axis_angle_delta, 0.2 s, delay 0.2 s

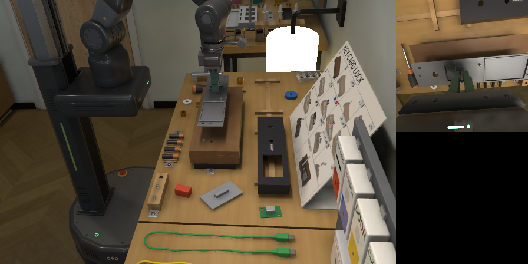R 462 -187 149, 0 0 -100, 0 -100 0, 10. Camera 584 -1263 721, -14 81 -56, 99 12 -8

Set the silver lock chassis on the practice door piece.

position: 0.0 -0.1 -0.4; rotation: -1.00 0.01 0.03 0.2; gripper: 0.0
